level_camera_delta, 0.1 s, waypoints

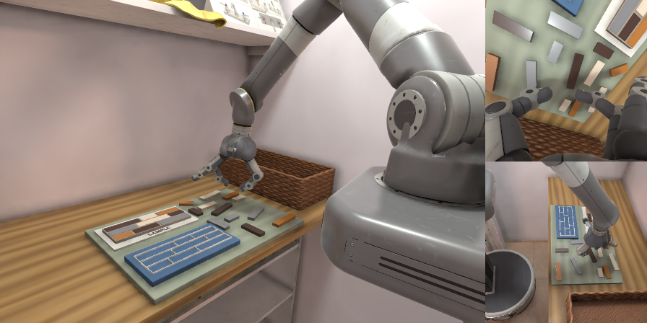R -11 340 922, -9 100 2, -95 -9 31, 38, tips 0 -36 160, 30 121 160, 0 25 160, -30 121 160. Base. Camera 441, 2 27 96, 100 -6 0

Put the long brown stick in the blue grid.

R487519502501508501494t500505498i500503497m500499500r500503497 B501500500
